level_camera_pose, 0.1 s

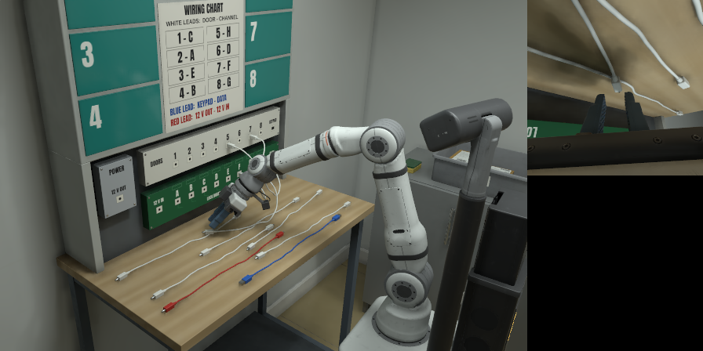R -137 730 1284, -66 75 -11, 17 1 -99, 25. Base. Camera 774, 1 41 91, 100 -2 0
R466683571434575489517501401025 B500500500

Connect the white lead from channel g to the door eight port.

R462686570435574485523500403023
